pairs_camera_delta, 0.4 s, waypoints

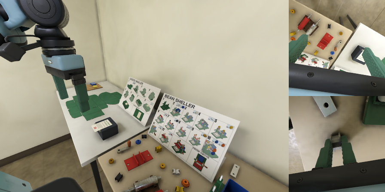R 218 516 228, 0 91 41, 59 -33 74, 18. L -197 12 332, 0 91 42, -80 -25 54, 110. Base. Head 37 25. Camera 1380, 0 -91 -42

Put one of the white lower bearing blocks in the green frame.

R: position x=+27 y=-46 z=-28 rotation rx=-0.4 ry=+24.6 rz=+11.2 grip=-18 | base forward=+0 left=+0 turn_left=+0.0
